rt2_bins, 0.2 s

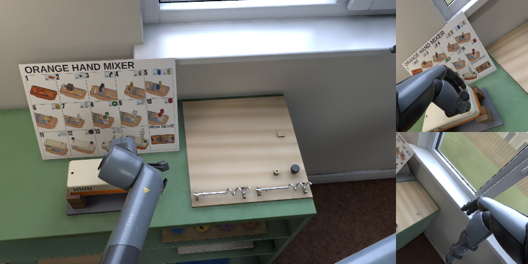R 421 -331 405, 0 0 -100, 100 0 0, 96, tips 17 -13 122, 29 106 123, 6 107 125, -18 107 121. L 556 334 161, -1 -1 -100, -99 17 1, 31, tips 17 -23 123, 26 -71 125, 6 -70 124, -13 -41 67. Camera 104 381 1011, 48 -24 -84, -41 -91 4

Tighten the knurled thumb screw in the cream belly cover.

0 128 128 128 128 128 128 0 128 128 128 128 128 128 128 128 128 128 128 128 128 128 127 128 128 191 172 128 128 128 128 128 128 128 128 128 128 128 128
